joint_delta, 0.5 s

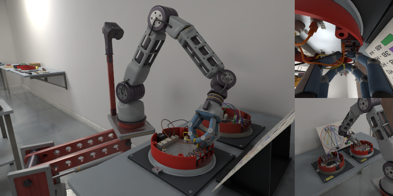R joints 62 27 110 -53 59 39, 401 -528 84, -62 -30 -72, 42 -91 1, 13, tips 18 -13 146, 18 16 143, -18 8 146, -18 -6 145. Torso joints 285. Base. Camera 23 -1037 414, 34 90 -27, 93 -36 -2

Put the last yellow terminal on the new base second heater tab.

R500502499499502501487t500512500i500488505m500449451r500550451 B500500500
